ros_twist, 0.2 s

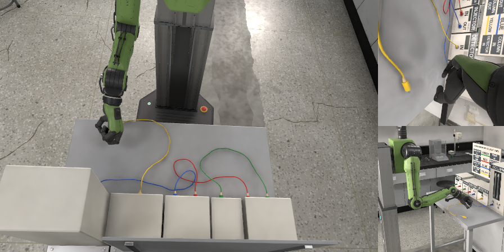R 485 -252 69, 42 -61 -67, 73 67 -15, 15, tips 17 26 106, 17 68 108, 6 43 74, -10 40 66. Base. Camera 898 11 1008, -47 4 -88, -7 99 9

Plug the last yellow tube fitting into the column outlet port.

twist: {linear: {x: -0.115, y: -0.033, z: -0.075}, angular: {x: 0.41, y: -0.14, z: -0.35}}
gripper: {position: 0.015}
thumb: {thumb_x: 0.000, thumb_y: 0.000, thumb_z: 0.000}
index: {index_x: 0.000, index_y: 0.000, index_z: 0.000}
middle: {middle_x: 0.000, middle_y: 0.000, middle_z: 0.000}
ring: {ring_x: 0.000, ring_y: 0.000, ring_z: 0.000}
cmd_vel: {linear: {x: 0.000, y: 0.000}, angular: {z: 0.00}}
